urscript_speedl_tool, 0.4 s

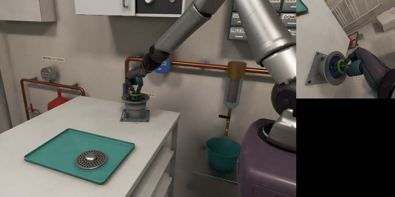R -50 328 973, 7 94 33, -91 -8 40, 0, tips 16 38 124, 17 56 126, 6 45 63, -10 42 56, -22 42 51. Camera 452, 1 35 94, 100 -2 0

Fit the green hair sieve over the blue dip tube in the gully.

speedl(in_tool([0.019, -0.003, 0.052, -0.01, 0.01, 0.00]), a=5)
rq_move(255)
set_thumb([0.000, 0.000, 0.000])
set_index([0.000, 0.000, 0.000])
set_middle([0.000, 0.000, 0.000])
set_ring([0.000, 0.000, 0.000])
set_little([0.000, 0.000, 0.000])
